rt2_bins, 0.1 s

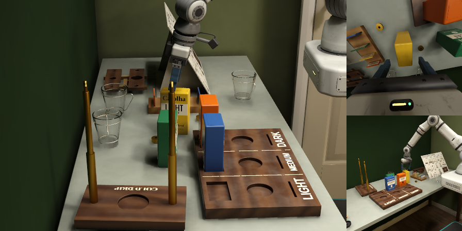R 605 245 160, 21 -2 -98, 9 100 0, 78. Base. Camera 533 1732 685, 5 -92 -39, -100 -5 -1

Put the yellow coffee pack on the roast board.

0 128 128 124 128 128 128 73 128 128 128
